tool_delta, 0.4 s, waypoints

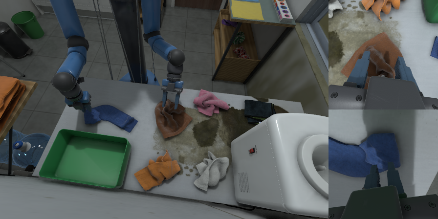R -385 703 360, -4 100 -1, -98 -4 -17, 19. L 43 652 358, -10 71 -70, -96 12 26, 50. Base. Camera 1540, 2 89 46, 100 -2 0

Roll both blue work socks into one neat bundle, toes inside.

R500511491524500501500 L500500500 B500500500
